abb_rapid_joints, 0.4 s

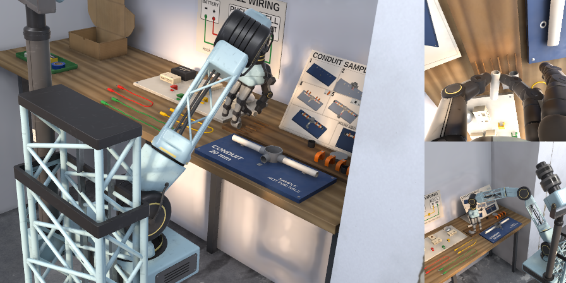R joints 7 38 43 80 -28 69 -127, 779 249 84, 7 1 -100, -97 25 -6, 14, tips 0 -19 176, 30 95 176, 0 18 178, -30 96 176. Torso joints 297. Base. Camera -760 -1023 896, 66 62 -43, 71 -71 5
MoveAbsJ [7.5,37.8,43.3,79.9,-28.2,69.2,-127.4], vmax, fine, tool0;
g_MoveTo 14.0;
Set_thumb [0.0,-19.4,175.5];
Set_index [30.3,95.4,175.8];
Set_middle [0.0,17.9,177.6];
Set_ring [-30.3,95.6,175.8];
Set_torso [296.7];
Set_base [0.0,0.0,0.0];

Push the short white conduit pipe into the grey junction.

MoveAbsJ [14.6,25.8,42.6,97.1,-23.9,54.1,-114.7], vmax, fine, tool0;
g_MoveTo 0.6;
Set_thumb [0.0,-11.4,172.6];
Set_index [30.3,95.6,175.7];
Set_middle [0.0,4.7,172.6];
Set_ring [-30.3,95.1,176.0];
